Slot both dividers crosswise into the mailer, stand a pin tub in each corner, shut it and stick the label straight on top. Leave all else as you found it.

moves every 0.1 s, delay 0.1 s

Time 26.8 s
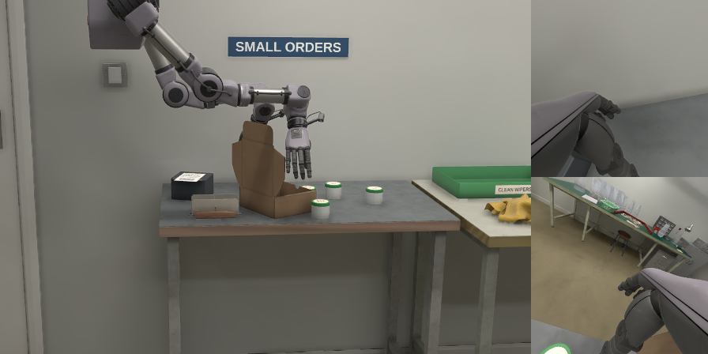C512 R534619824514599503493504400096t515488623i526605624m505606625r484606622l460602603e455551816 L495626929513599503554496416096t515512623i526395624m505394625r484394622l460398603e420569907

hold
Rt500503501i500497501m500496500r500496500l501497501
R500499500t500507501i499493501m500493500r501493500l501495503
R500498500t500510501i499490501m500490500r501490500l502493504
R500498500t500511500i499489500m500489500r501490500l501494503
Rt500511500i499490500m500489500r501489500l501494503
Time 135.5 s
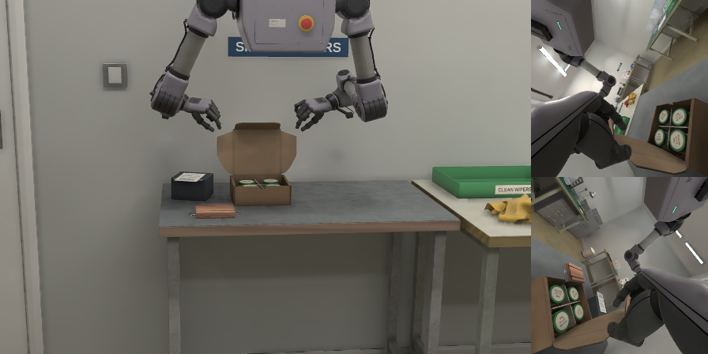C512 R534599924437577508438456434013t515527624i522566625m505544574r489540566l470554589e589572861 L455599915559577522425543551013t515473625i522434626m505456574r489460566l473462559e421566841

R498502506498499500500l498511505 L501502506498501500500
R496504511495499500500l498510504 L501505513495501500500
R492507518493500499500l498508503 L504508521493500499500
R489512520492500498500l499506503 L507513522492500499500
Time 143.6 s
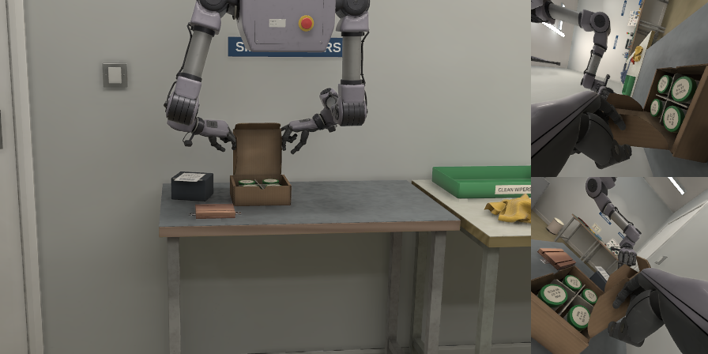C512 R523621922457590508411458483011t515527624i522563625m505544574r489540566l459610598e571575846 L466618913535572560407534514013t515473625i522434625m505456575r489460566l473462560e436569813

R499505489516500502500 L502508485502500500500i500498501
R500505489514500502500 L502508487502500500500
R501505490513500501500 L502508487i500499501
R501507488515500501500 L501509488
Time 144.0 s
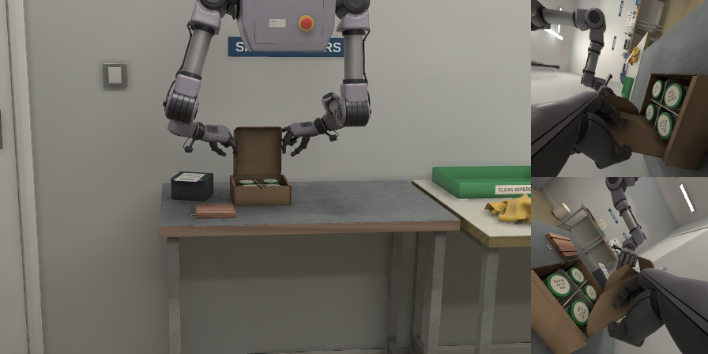C512 R523622917454584527412460474012t515527624i522564625m505544574r489540566l459610598e572574836 L468622906535570562407533516013t515473625i522433626m505456575r489460566l473462560e436568807

R501508486516500502500l500501499 L500510488499500500500i500499500
R502509485517500502500l499503498 L500511489498500500500
R502511485518500502500l499504496 L500511490498500500500
R503513484518501502500l499505495 L500511490498500500500i500499500
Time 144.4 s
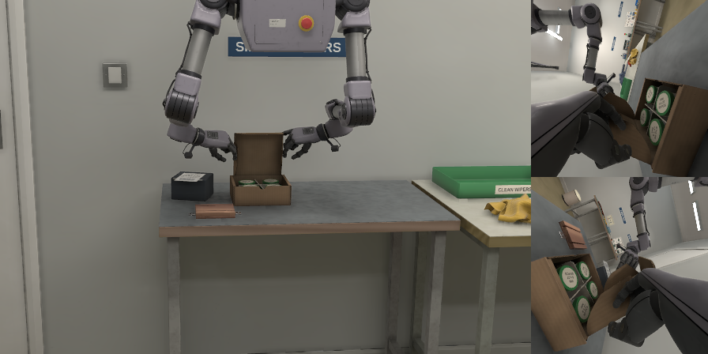C512 R524626912451572549413466463012t515528624i522564625m505544574r489540566l459610598e576570823 L468627900536570561407533515013t515473625i522434626m505456575r489460566l473462560e437566804

R503514484518500502500l499505495 L499512491497500500500
R504515484516500501500l499505495 L499512492497500500500i500499500
R505514485514500501500l499505495 L499511493497500500500
R504512488511500501500 L499510493497500500500
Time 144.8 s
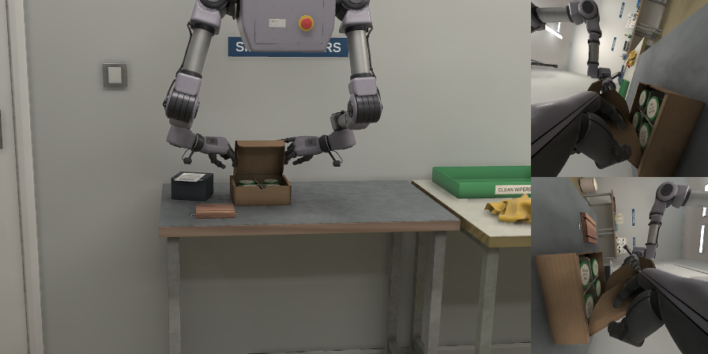C512 R525630907450558564414473457012t515528624i522564625m505544574r489540566l458613595e579568818 L467631897536572559407534514013t515473625i522434626m505456575r489460566l473462560e437566804

R503508492507500501500 L499507496i500499500
Rl499503497 L499503498499500500500
hold
R500500499501499500500
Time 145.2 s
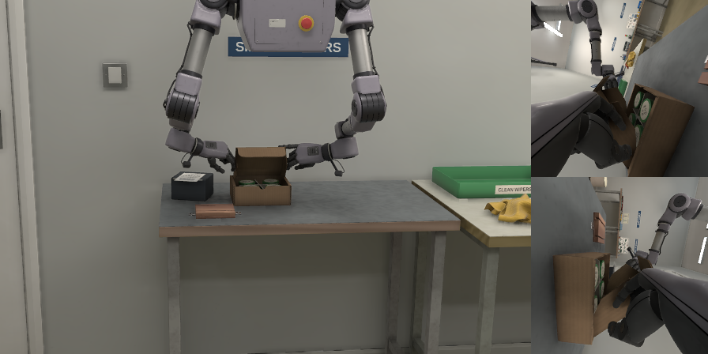C512 R526634903449550570414477455012t515528624i522564625m505544574r489540566l458614594e581567817 L467634895536574557407535514012t515473625i522435625m505456575r489460566l473462560e437567804

Rl500502498
hold
L500500500t500502500i500497501
L496500499t500505500i501492501
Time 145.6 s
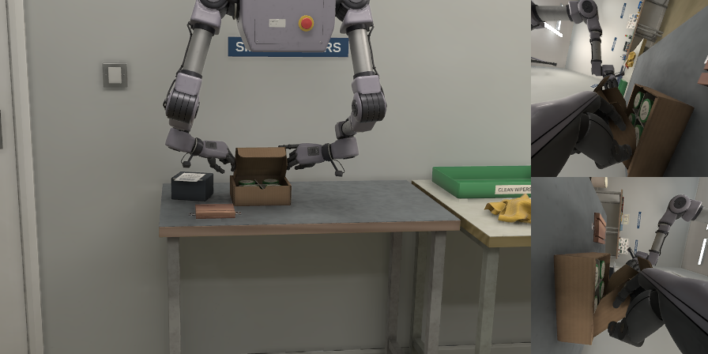C512 R526634903449550570414477454012t515528624i522564625m505544574r489540566l458614594e581567817 L467634895536574557407535513012t515473625i522435625m505456575r489460566l473462560e437567804

L490499499t500509500i501487501
L483493498t500511500i502483500
L480488497498499500500i501488499
L481490498494496500500i500497499
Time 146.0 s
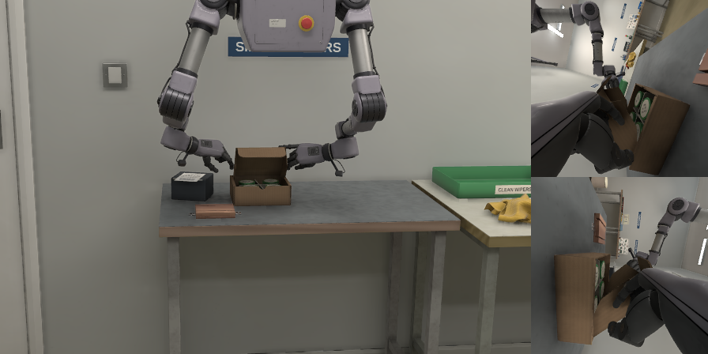C512 R526634903449550570414477454012t515528624i522564625m505544574r489540566l458614594e581567817 L462632894536574556407535513029t515482625i523420626m505456575r489460566l473462560e433565804

L486495500490494499500i500503500
R500500500 L491496501489494499500
Rl500502498 L493494502489494498500
L498490503486492497500
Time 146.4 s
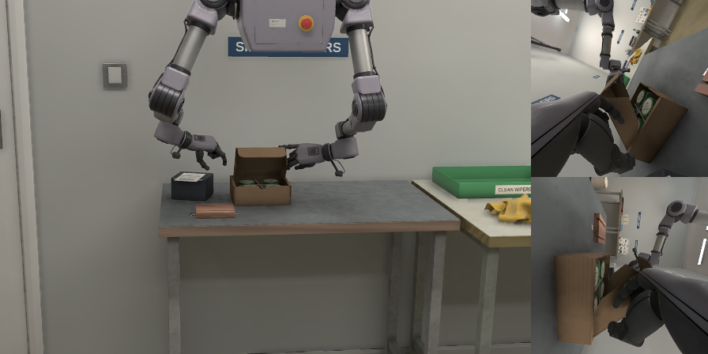C512 R526634903449550570414477454012t515528624i522564625m505544574r489540566l458614595e581567817 L456630894532582548407537500032t515485625i523421626m505456575r489460566l473462560e426562803

L501484506483490496500
L506479507481490494500
L511475507479489493500
L516473506478489492500
